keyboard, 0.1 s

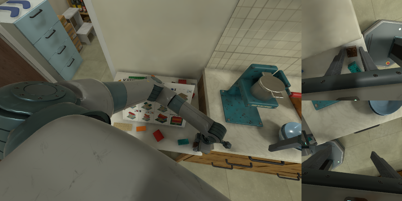R 514 489 51, 0 100 0, 83 0 -56, 128. L 274 779 160, 0 100 0, -34 0 -94, 49. Base. Head 34 58. Camera 799, 0 85 52, 100 0 0

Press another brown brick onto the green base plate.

L> x40
